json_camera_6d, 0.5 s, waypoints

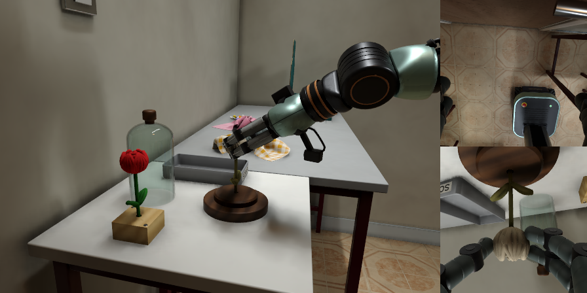R 35 -3 567, -70 40 59, -55 22 -80, 32, tips 0 -29 145, 12 19 146, -12 21 146. L -255 6 71, -2 96 27, 23 -25 94, 126, tips 0 75 145, 12 -74 147, -12 -74 147. Camera 1073, 2 -96 -27
{"right": {"position": [0.035, -0.003, 0.567], "rotation": [0.453, 0.889, -0.072, -0.553, 0.217, -0.804], "gripper": 0.032, "thumb": [0.000, -0.029, 0.145], "index": [0.012, 0.019, 0.146], "middle": [-0.012, 0.021, 0.146]}, "left": {"position": [-0.255, 0.006, 0.071], "rotation": [-0.972, -0.076, 0.221, 0.233, -0.255, 0.938], "gripper": 0.126, "thumb": [0.000, 0.075, 0.145], "index": [0.012, -0.074, 0.147], "middle": [-0.012, -0.074, 0.147]}}

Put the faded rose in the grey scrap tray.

{"right": {"position": [0.036, -0.032, 0.559], "rotation": [0.453, 0.889, -0.071, -0.553, 0.217, -0.804], "gripper": 0.017, "thumb": [0.000, -0.024, 0.145], "index": [0.012, 0.017, 0.146], "middle": [-0.012, 0.015, 0.145]}, "left": {"position": [-0.254, 0.006, 0.071], "rotation": [-0.972, -0.077, 0.221, 0.233, -0.254, 0.939], "gripper": 0.126, "thumb": [0.000, 0.075, 0.145], "index": [0.012, -0.074, 0.147], "middle": [-0.012, -0.074, 0.147]}}
